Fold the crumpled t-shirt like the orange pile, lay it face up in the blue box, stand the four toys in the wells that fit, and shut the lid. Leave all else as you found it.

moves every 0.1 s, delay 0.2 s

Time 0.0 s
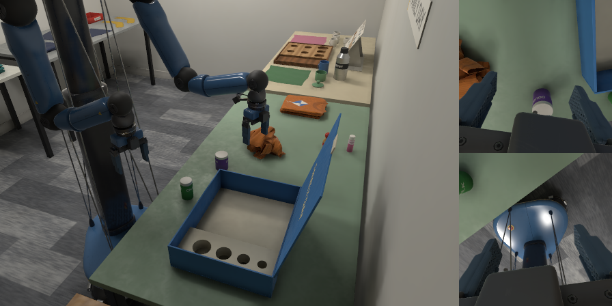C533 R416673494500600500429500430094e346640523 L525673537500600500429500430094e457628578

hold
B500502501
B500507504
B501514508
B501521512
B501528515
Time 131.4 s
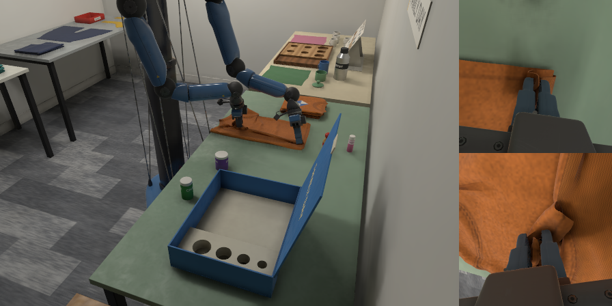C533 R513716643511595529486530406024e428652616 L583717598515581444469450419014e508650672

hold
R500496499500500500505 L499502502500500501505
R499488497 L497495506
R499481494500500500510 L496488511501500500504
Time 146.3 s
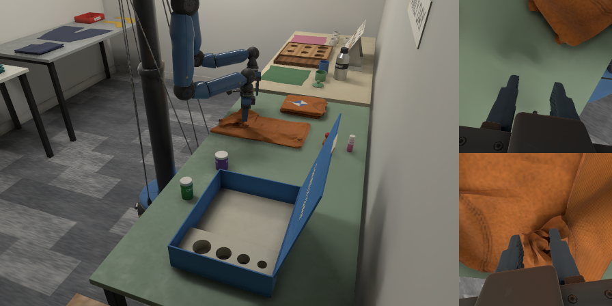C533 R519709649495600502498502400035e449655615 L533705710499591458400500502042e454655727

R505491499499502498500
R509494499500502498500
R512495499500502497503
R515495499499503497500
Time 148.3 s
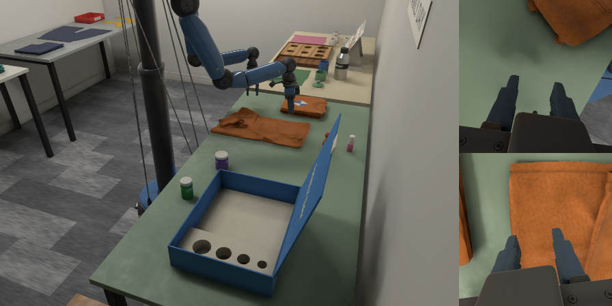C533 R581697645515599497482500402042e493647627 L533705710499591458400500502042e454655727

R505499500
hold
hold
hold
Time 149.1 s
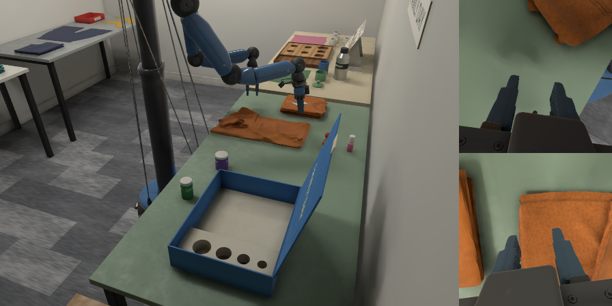C533 R590696644517598497480500402042e502642629 L533705710499591458400500502042e454655727

hold
hold
R506508500500503500500 L497505490498505500500
R512517500500505500500 L494511481497510501500
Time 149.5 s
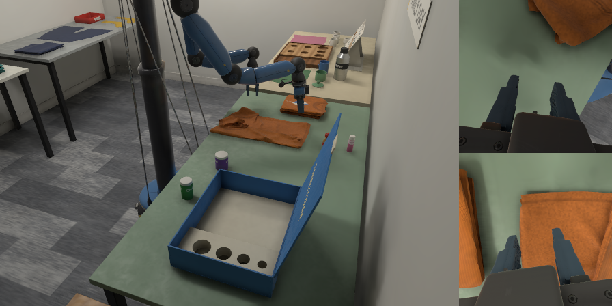C533 R591697645517598497480500402042e503642629 L533705710499591458400500502042e454655727

R515520500500506500500 L493513479497511501500
R516519500500506500500 L493513479496511500500
R516518501500506500500 L492512479496511500500
R514517501500506500500 L492511481496511501500
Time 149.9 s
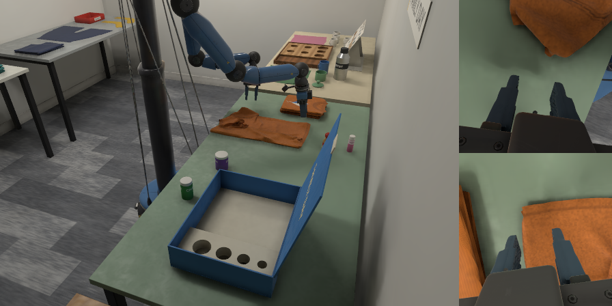C533 R596704645516599495473500404042e507639630 L530710702492589455401499516042e455655726

R508510501 L495507488
R502503500 L499502496499502500500
R499499500500500499500
R499499500 L499499501
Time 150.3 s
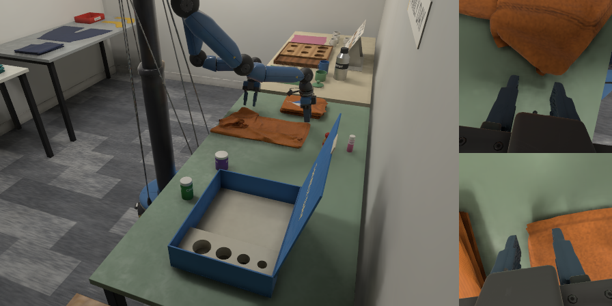C533 R601710645516599494467500406042e516632632 L528714695486586452404500528042e457655726

R500501500 L499500500501500500497
R500507500 L498505499503500499500
R500514500 L496508499505500498500
R500515500 L495508498506500498500
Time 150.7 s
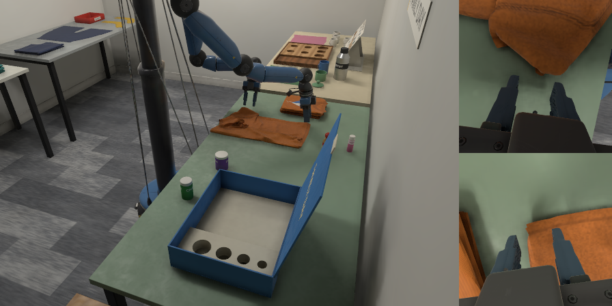C533 R600711645517598494467500406042e515633631 L528714695486587453404500528042e457655726

R500513500 L496506496506500498500
R500510500 L496505493
R499509500 L495503491
R499507500 L496502491501500500500
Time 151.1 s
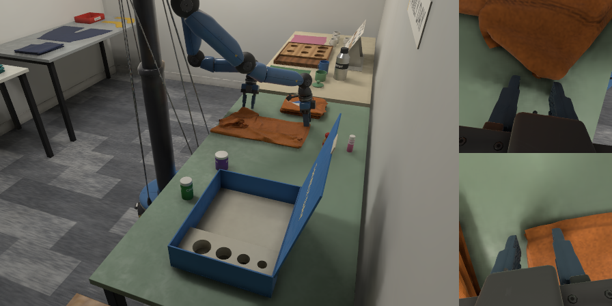C533 R601716645516598494467500406042e518630632 L526717694488591460404500529039e454655726

R500504500 L497501492
R500502500 L498500495
hold
hold
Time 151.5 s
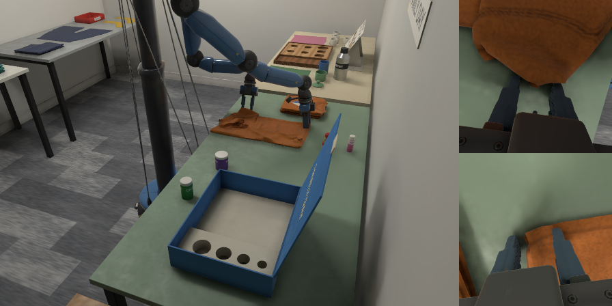C533 R601719645516598494467500406042e520628633 L524719690488592461404500529039e453655726

R500502500500500500487 L501500500499500500490
L500500500500500500490
L500500500500500500490
hold
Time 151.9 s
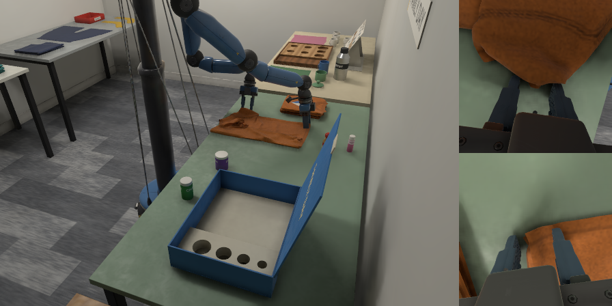C533 R601719645516598494467500406042e520628633 L524719690488591461404500529039e453655726

hold
L501499500500500500497
hold
L500500500
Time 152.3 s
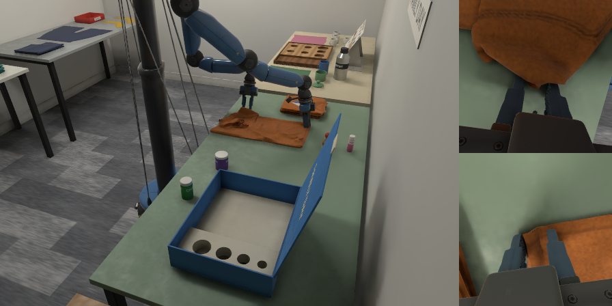C533 R601719645516598494467500406030e520628633 L524719690488591461404500529029e453655726

hold
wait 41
R499502500500500500490 L500500500500500500490
R499502500500500500490 L500500500500500500490
R499502500501500500490 L500500500500500500490
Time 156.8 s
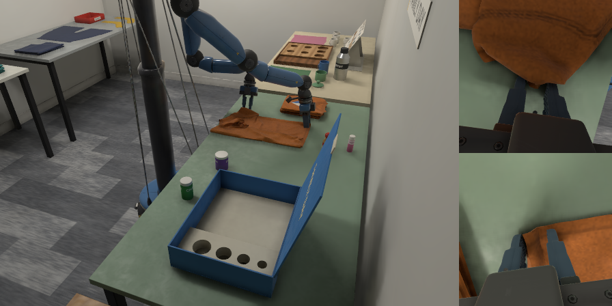C533 R601719645516598494467500406030e520628633 L524719690489591461404500529026e453655726

R499502500501500500494
L501500500500500500496
hold
hold
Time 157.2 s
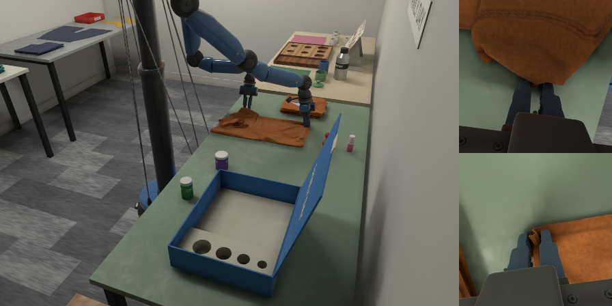C533 R601719645516598494467500406015e520628633 L524719690489591461404500529016e452655726

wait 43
R499502500500500500493 L500500500500500500494
R499502500500500500493 L500500500500500500494
R499502500500500500493 L500500500500500500494
hold
hold
L500500500500500500495
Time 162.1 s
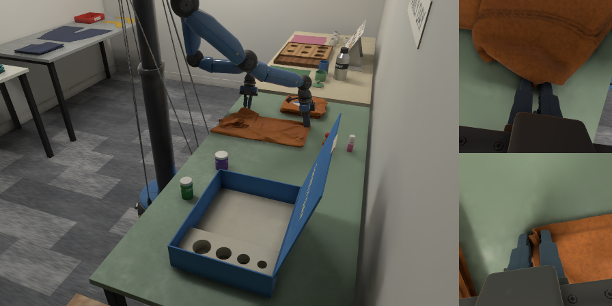C533 R601719645517598494466500406015e520628633 L524719690489591461404500529006e453655726

hold
hold
hold
hold
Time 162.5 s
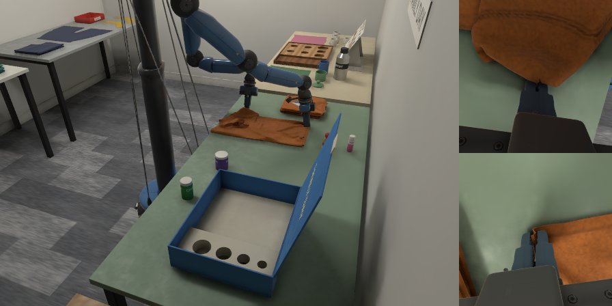C533 R601719645517598494466500406007e520628633 L524719690489591461404500529002e452655726

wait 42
R500500501 L502497504501498500500
R501499501 L503494509501496500500
R501498501500499500495 L503493510501496500500
R501496501 L503492508502496500500
R501496501500500500500 L502492507502496500500
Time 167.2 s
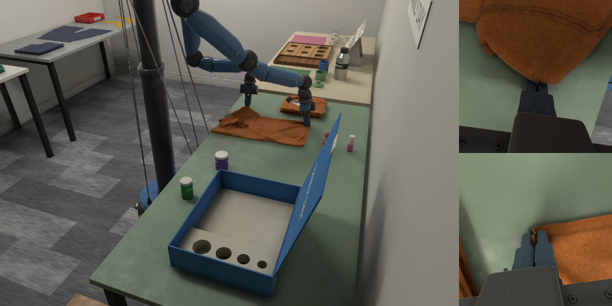C533 R601719645516598494467500406007e520628633 L525717692490592461403500525002e452655726

R501496501 L501492506502497500500
R501496501500500499500 L501492505502496499500
R500496501499500497500 L501492504502495499500
R500496500499500497500 L500491503502494500500
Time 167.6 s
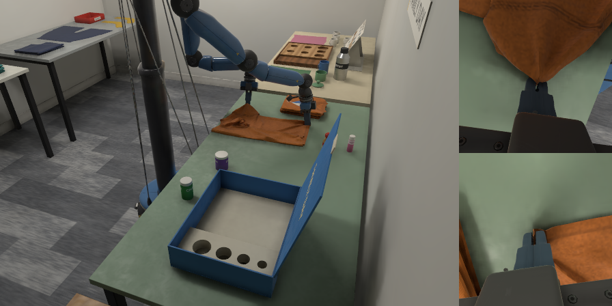C533 R602717646517598494467500406003e520628633 L526713695493593464402500519002e451655726

R501495500499500497500 L500491502502495500500
L500495501501497500500
hold
hold
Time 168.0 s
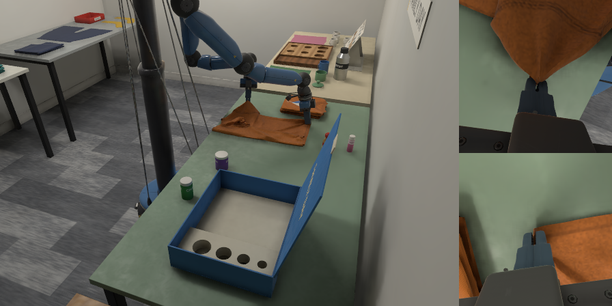C533 R602716646521598493467500406003e516632633 L526710697496594466401500512002e449655726

hold
L500499500
L500499500
hold
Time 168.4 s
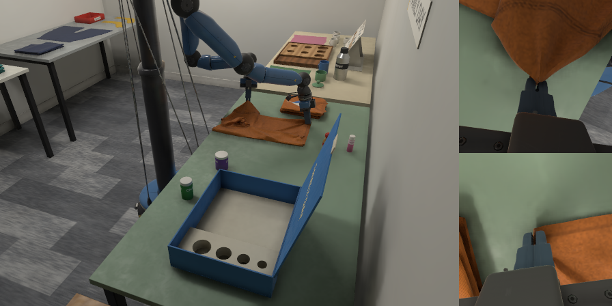C533 R602715646521598493467500406003e516632633 L526710697496594466401500511002e449655726

hold
R499496498500500499500 L499494497500499500500
R498490495501500497500 L497484492499498500500
R497486494503500496500 L495479489499498500500
R497486493503500495500 L495479487499498500500
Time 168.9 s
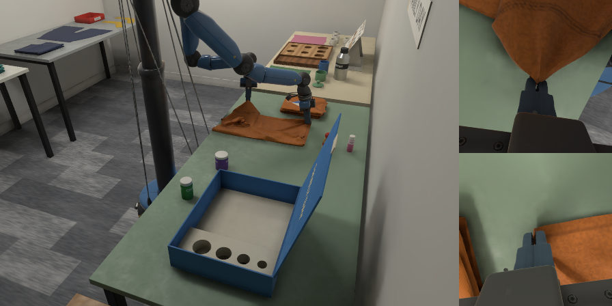C533 R602715646522597493467500406003e515633632 L526709696496594466401500511002e449655726

R497488493502501496500 L494482486498498500500
R497490493502501496500 L494485486498498501500
R498492493503500496500 L494487484497498501500
R498493493504501497500 L494489482496498500500
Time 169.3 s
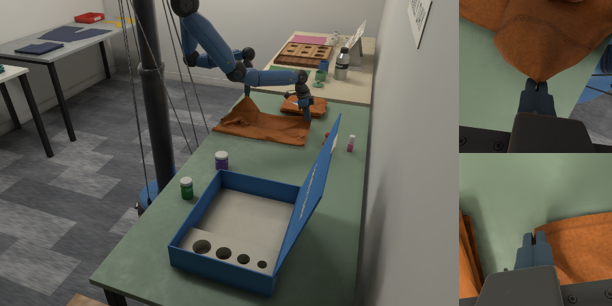C533 R601709643528596496467506406003e507639629 L524700691498593464400500507002e447655727

R497494492504501497500 L493490481495499500500
R496494492504501497500 L493490480495499500500
R496494492504501497500 L492492479495499500500
R496496492504502498500 L491493479495499500500
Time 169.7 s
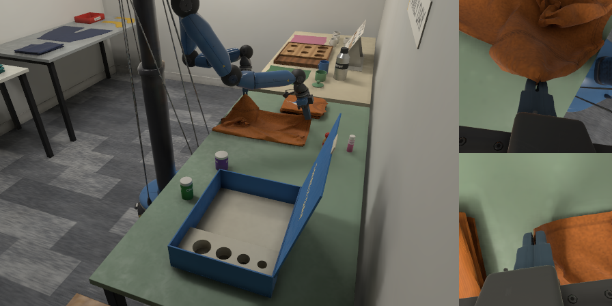C533 R600706640532595501466512407003e501643626 L521695684498592460400500505002e446655727

R497497492503502498500 L492494479495499501500
R498498493503501498500 L492496479496499501500
R498499493504501498500 L492498479497499500500
R498500493505500498500 L492501480
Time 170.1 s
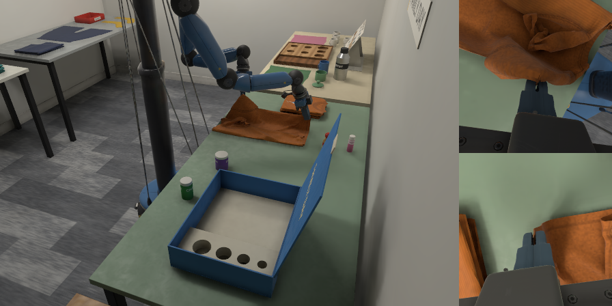C533 R598704636536593506465519408003e497646623 L517692674498588453400500503002e445655728

R497503494504500498500 L493504481
R497504494504500498500 L493507480
R498505494504500498500 L492509480
R498507494504500498500 L493510481
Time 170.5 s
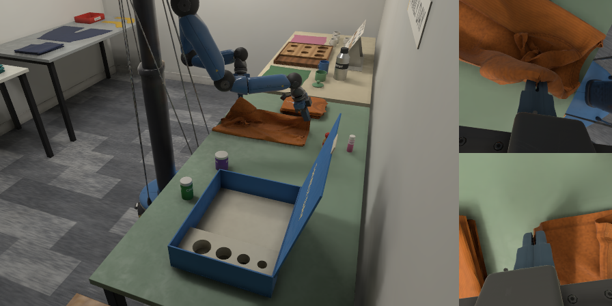C533 R597704633539591511465526410003e494647621 L514692664499587450400500502002e444655729

R498508495505500498500 L493511482
R498507496505500498500 L493511483
R498507497504500498500 L494513485501500500500
R499509498504500499500 L495514487503500500500
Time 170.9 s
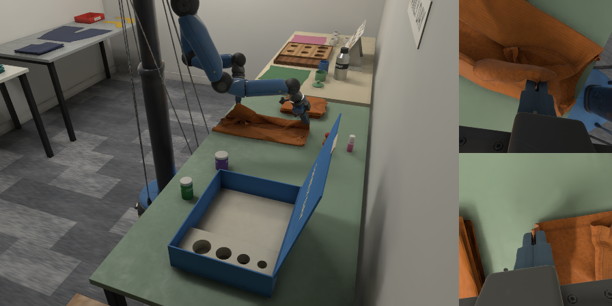C533 R596707630542589517466533412003e492648619 L511697656499587450400500502002e446655729

R499510498504500499500 L495515488504500500500
R499510498504500498500 L496517488504500500500
R499512499504500498500 L496519489504500500500
R500512499504500498500 L496520491504500500500
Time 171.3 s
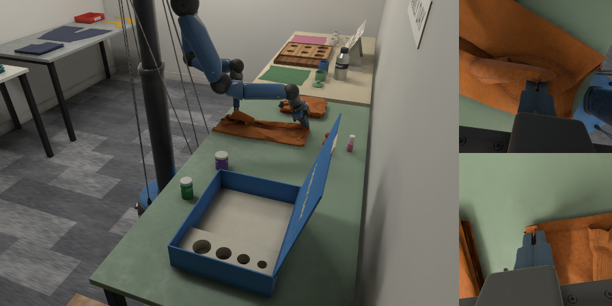C533 R595711629544587523467539414003e491649618 L508703649499589454400500502002e448655728

R500508500503500499500 L497515494503500499500
R500503500
R500500500 L499501500
hold
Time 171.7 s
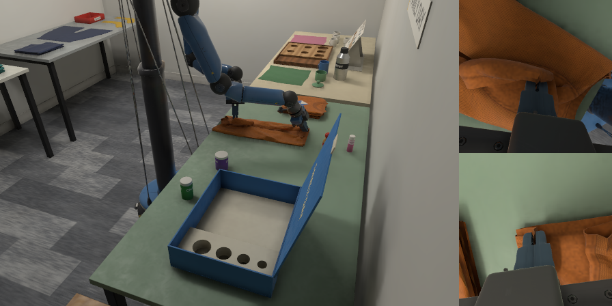C533 R595716629546585527468545417003e490649617 L507711646499591459400500503002e450655725

hold
hold
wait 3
R500500499502500499500 L497499494503500500500
R500501498 L495499488506500500500
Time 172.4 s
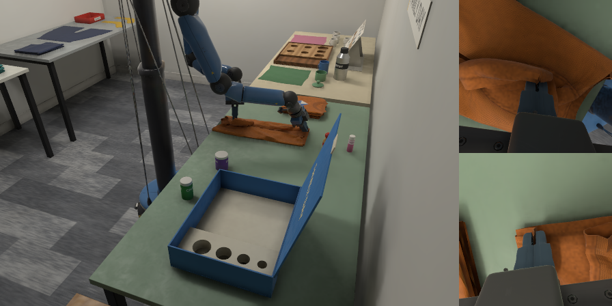C533 R595716629546584528468545417003e490649617 L507711645499591459400500502002e450655725

R500502498502500499500 L496500487506500500500
R500502499502500499500 L497502491504500500500
R500501499502500499500 L498504495503500500500
R500500500502500499500 L498505497503500500500
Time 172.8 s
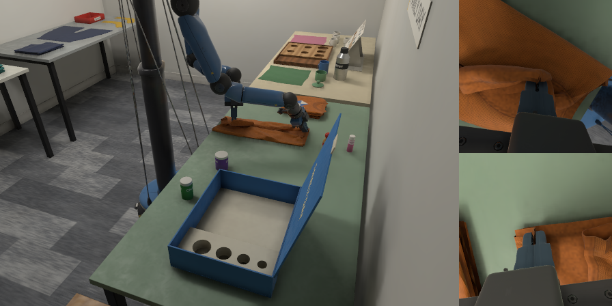C533 R595716628547583530468547418003e490649616 L505711641499594465400500503002e453655722

R500500500 L499504499
L500501499
hold
hold
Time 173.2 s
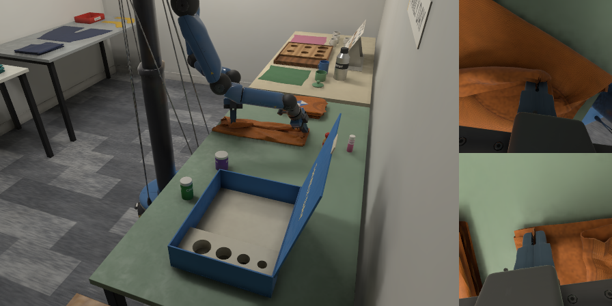C533 R595717628548582532469550419003e490649616 L505713640499595469400500503002e455655720

hold
R500499500500500500521 L500500500500500500528
hold
R500500500
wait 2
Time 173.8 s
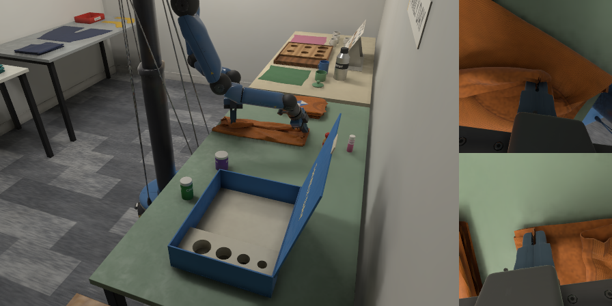C533 R595717628548582532469550419003e490649616 L505714640499595469400500503002e455655720

hold
R498501499500500501503 L500497500500500500505
R495494497 L500488499
R491487494500500500504 L500480498500500500505
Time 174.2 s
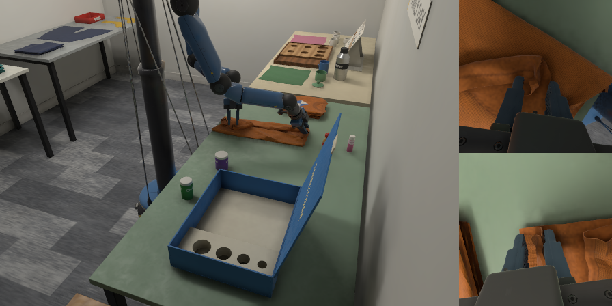C533 R596716628548582532469550419024e490649616 L505713640499595469400500503030e455655720

R488479492 L499475498
R484477491499499501506 L498474499501498501504
R482479490494496503500 L500480503502492501500
R480483489489494506506 L502486508504486501504
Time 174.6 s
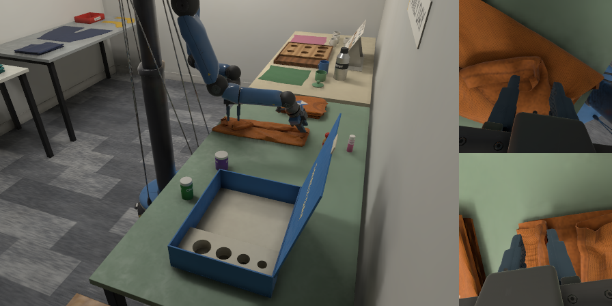C533 R592711625548582532469550419030e485650615 L505706639500595469400500503040e455655720

R478485489488493507500 L503489514505484501500
R475485489488492507506 L504490519504484501504
R472485489487492506500 L505491525504485502500
R470485488487493506506 L505492530505485502504
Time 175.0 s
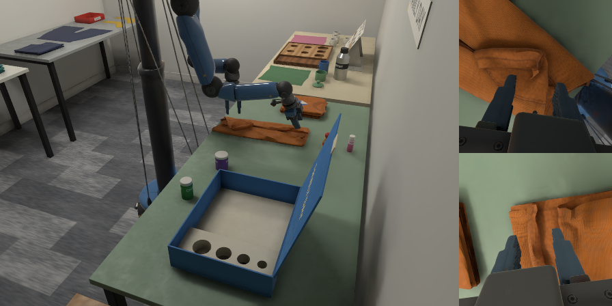C533 R583702621539589524472537411042e480652616 L505698642503597474401499484048e455655720

R468486487487493507500 L506494535505484501500
R466487487487492507506 L507495539504484501504
R464487487487492507500 L508497543505485501500
R467489489489493506500 L507498539504487501500
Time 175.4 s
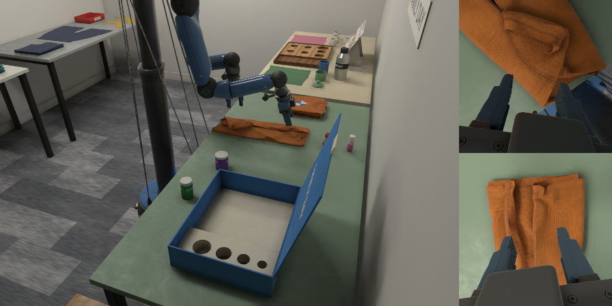C533 R570696615529595510480516403054e475653617 L508695655506598482408499461056e452655724

R481495494494496504500 L504499522502492501500
hold
hold
hold
